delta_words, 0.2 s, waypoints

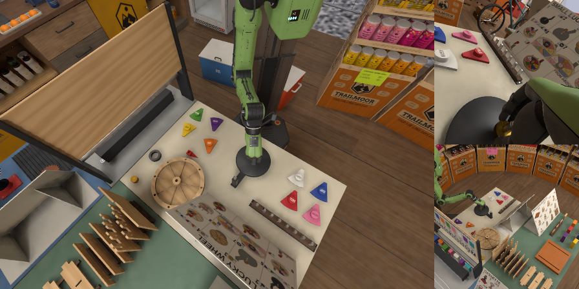R 116 799 347, 1 100 0, -3 0 -100, 23, tips 15 26 125, 24 63 125, 5 65 125, -10 43 56. Base. Camera 849, -6 89 46, 100 6 0

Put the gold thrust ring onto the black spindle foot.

R down 15 near 1 tipaway 0 close 15t502517495i499492498m501494498r500500500 B500500500
